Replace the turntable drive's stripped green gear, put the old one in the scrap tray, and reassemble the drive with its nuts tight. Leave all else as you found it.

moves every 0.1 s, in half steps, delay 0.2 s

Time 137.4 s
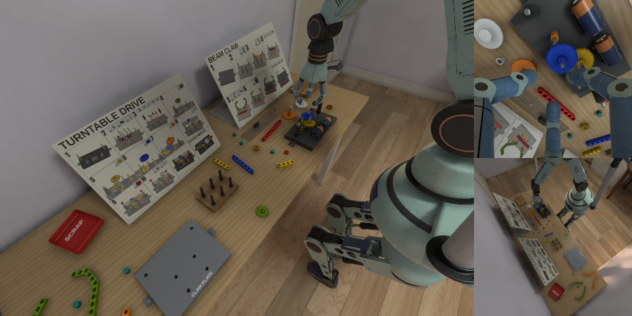C549 R562628427500600500471500404042t500471646i525514646m475515646e588499379

R500540500
R500536500
R500526500
R500516500
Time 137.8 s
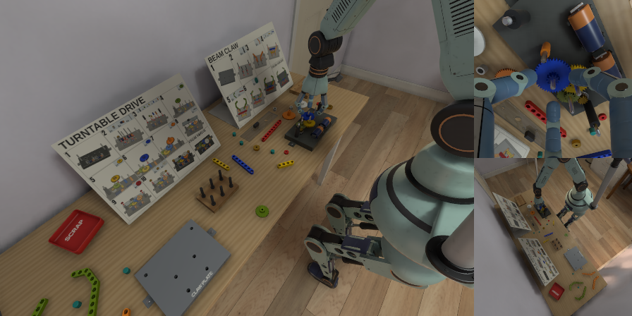C549 R563638426500600500474500403042t500471646i525514646m475515646e584503384

hold
R500502500
hold
hold
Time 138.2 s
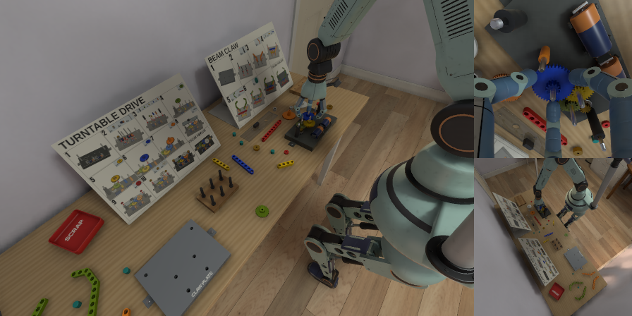C549 R563641426500600500474500403042t500471646i525514646m475515646e584504385

Rt500504500i497498500m503498500
hold
Rt500504500i497498500
Rt500502499i497499499
Rt500506498i492496497m507496498
Rt500507498i491495497m508495497
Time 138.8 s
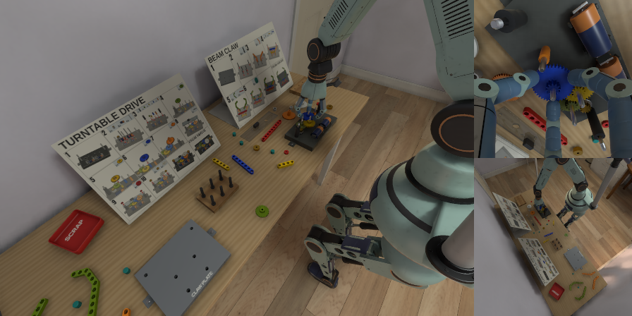C549 R563641426500600500474501403036t500474647i523513646m477513646e584504385

Rt500506498i491495497m509495497
Rt500507498i490494496m510494496
R500500500t500508497i488494495m511494495
Ri487493495m512493495
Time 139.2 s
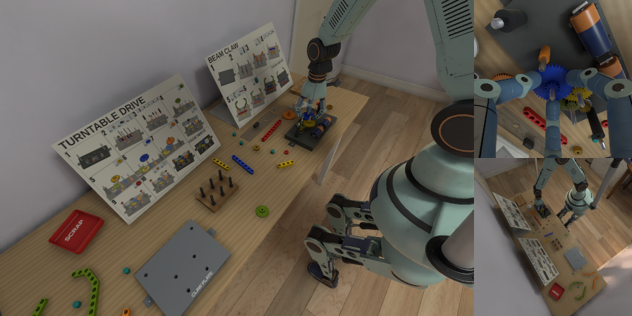C549 R563641426500600500474500403034t500476646i522512646m478513646e584504385

Rt500509496i486493494m513492494
Rt500510496i485492494m514492494
Rt500511495i484492493m516491493
hold
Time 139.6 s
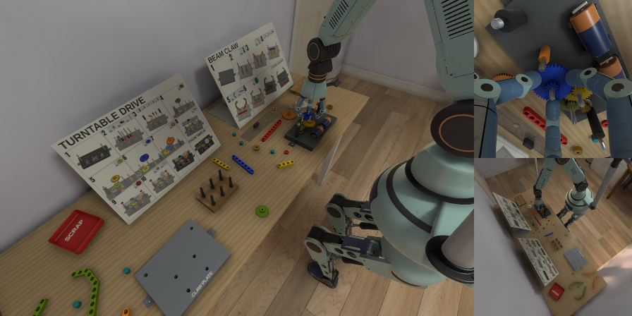C549 R563641426500600500474500403034t500476646i522512646m478513646e584504385

hold
R500494500
R500486500
R500474500
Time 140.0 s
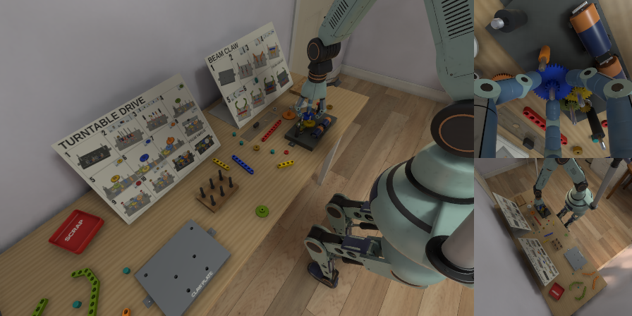C549 R563640426500600500474500403034t500476646i522512646m478513646e584504385

R500466500
R500464500
R501464504
R514460521500506500500
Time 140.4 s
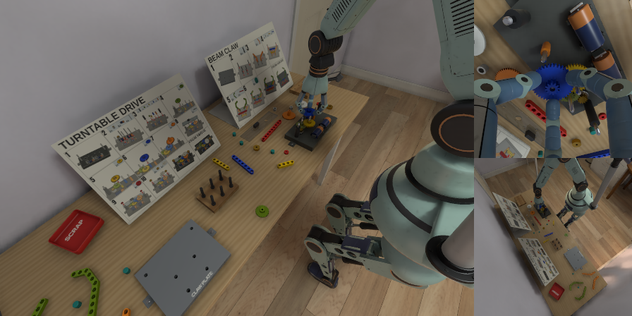C549 R563634426500600501474501403034t500476646i522512646m478513646e586500381

R529460542500514500500
R547472567498518500500
R561486588498522500500
R568496599500524500500
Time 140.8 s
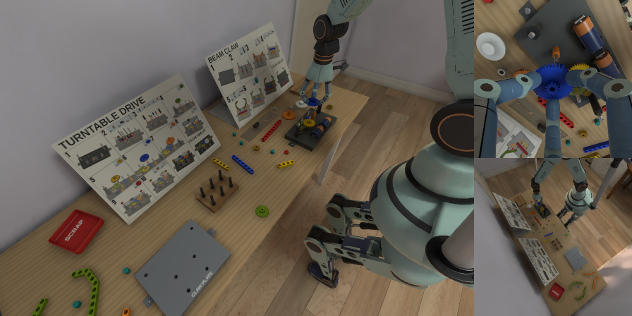C549 R569626435500600500466500406034t500476646i522512646m478513646e591499381

R568500599501522498500
R568502599501524498500
R566504599502524500500
R564520593502522500500
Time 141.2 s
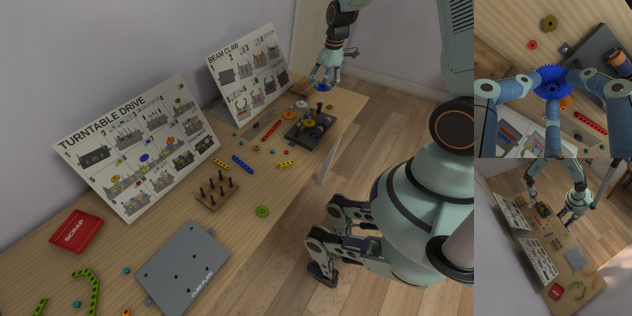C549 R584625456500600500450500414034t500476646i522512646m478513646e595505393

R558542585500522500500
R539566558500522500500
R520582530502520500500
R507578511504516499500
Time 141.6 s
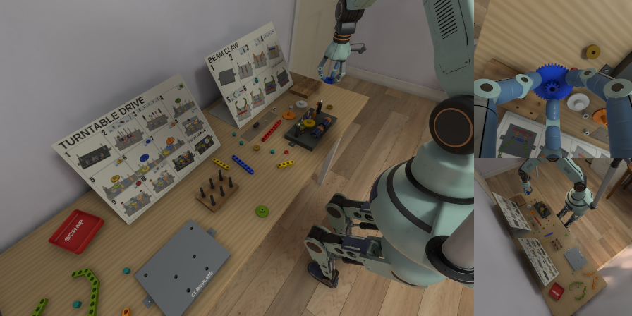C549 R595634474500600499436499423034t500476646i522512646m478513646e600517407

R500566502502512500500
R500550498
R500538498
R500528500
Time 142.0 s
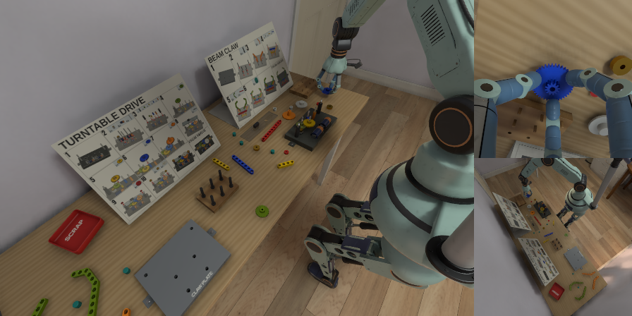C549 R596648475500600499429500429034t500476646i522512646m478513646e600525413

R500518500
hold
hold
hold
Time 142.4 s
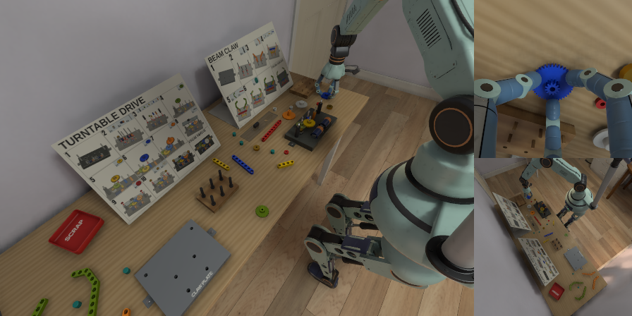C549 R596652475500600500429500429034t500476646i522512646m478513646e599528415

R500500500500502500500t500510496i485492493m514492493
R500500500500504500500t500504499i492496497m508496497
R500500500500502500500t500498500i499501499m500500499
R500500500500498500500t500495500i502502500m498502500
R500500500500500500500t500495501m497502501
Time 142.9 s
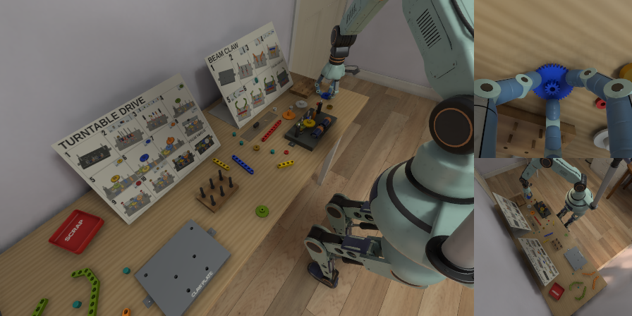C549 R596652475500600500428500430034t500476646i523512646m478513646e599528415

Ri503502501m497502501
R500496500
R500488500500498500500
R500478500
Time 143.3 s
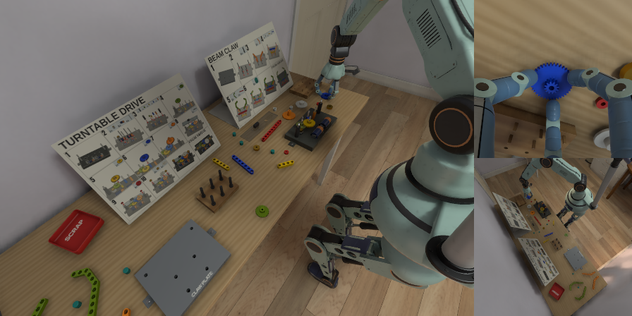C549 R596652475500600500428500430041t500471647i524514646m475514647e599527414

R500466500
R500440498500506500500
R497414497500514500500
R489402482500518500500
